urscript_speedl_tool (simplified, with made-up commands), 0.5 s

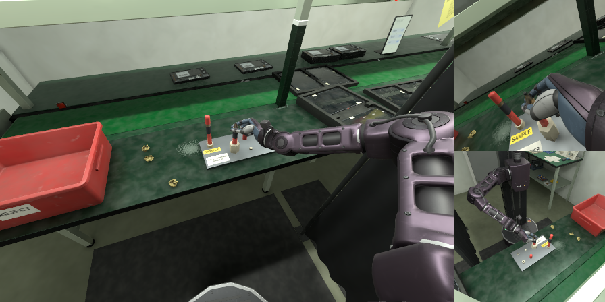R 21 404 491, -92 34 18, 19 0 98, 0, tips 14 35 102, 15 50 105, 5 38 53, -8 36 47, -18 35 43. Camera 1280, 0 72 69, 100 1 0

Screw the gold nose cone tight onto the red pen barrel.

speedl(in_tool([-0.001, 0.000, -0.002, 0.00, 0.00, 0.00]), a=5)
rq_move(189)
set_thumb([-0.003, -0.039, 0.004])
set_index([-0.005, 0.029, 0.002])
set_middle([0.000, 0.000, 0.010])
set_ring([0.000, -0.004, 0.011])
set_little([0.001, -0.006, 0.009])
